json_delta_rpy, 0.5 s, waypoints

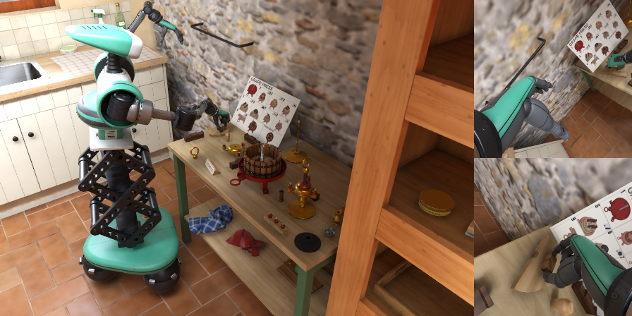R 578 156 777, 19 -12 -97, 75 66 6, 23, tips 15 21 125, 15 75 125, 6 44 66, -10 41 59, -21 39 53. L 377 461 1192, 0 0 -100, -100 0 0, 96, tips 15 12 123, 21 -106 124, 4 -106 125, -13 -107 122, -28 -104 102. Base. Camera 40 -1794 1889, 25 80 -55, 95 -31 -1

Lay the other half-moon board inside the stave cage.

{"right": {"position": {"x": 0.0, "y": 0.0, "z": 100.0}, "rotation": {"roll": -0.3, "pitch": 0.2, "yaw": 0.0}, "grip": 0.08, "thumb": {"thumb_x": 1.1, "thumb_y": 12.8, "thumb_z": -2.9}, "index": {"index_x": 1.5, "index_y": -12.2, "index_z": -2.0}, "middle": {"middle_x": 0.0, "middle_y": 1.0, "middle_z": -3.2}, "ring": {"ring_x": -0.1, "ring_y": 0.6, "ring_z": -1.1}, "little": {"little_x": -0.3, "little_y": 2.0, "little_z": -2.1}}, "left": {"position": {"x": 0.6, "y": -0.7, "z": -0.3}, "rotation": {"roll": 0.0, "pitch": -0.2, "yaw": 0.0}}, "base": {"forward": 0.1, "left": 0.2, "turn_left": 0.0}}
